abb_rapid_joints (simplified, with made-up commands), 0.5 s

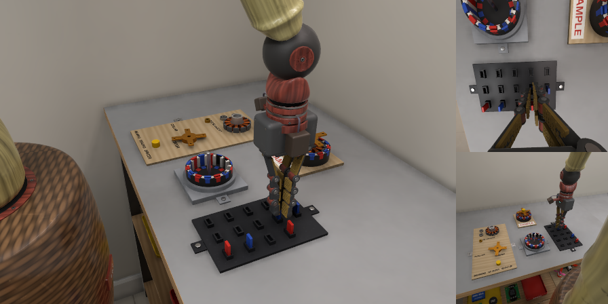R joints -4 13 37 103 0 27 79, 508 38 40, 0 0 -100, 96 26 0, 4. Torso joints 261. Camera 335 -479 471, 13 85 -51, 99 -16 -1
MoveAbsJ [-4.5,12.9,37.2,102.5,0.0,27.2,79.1], v10, fine, tool0;
g_MoveTo 3.9;
Set_torso [260.6];

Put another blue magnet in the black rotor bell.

MoveAbsJ [-9.4,7.0,35.0,106.0,-0.2,31.8,76.6], v150, fine, tool0;
g_MoveTo 0.0;
